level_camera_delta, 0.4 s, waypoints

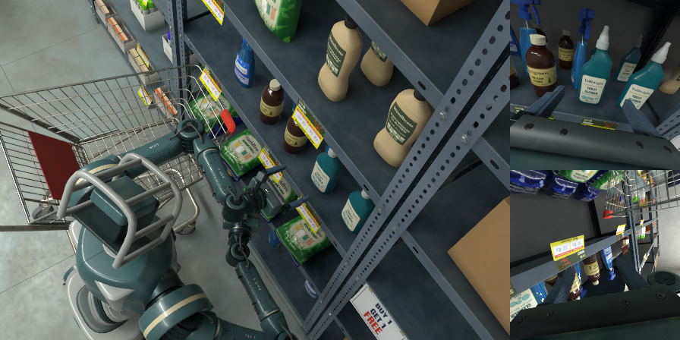R 75 1582 764, 10 9 99, -100 -1 10, 77. L 207 1419 725, 81 26 52, 54 1 -84, 106. Base. Camera 2522, 6 88 47, 100 -7 0

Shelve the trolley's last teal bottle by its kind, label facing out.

R500500500 L498499499500500500500 B500500500
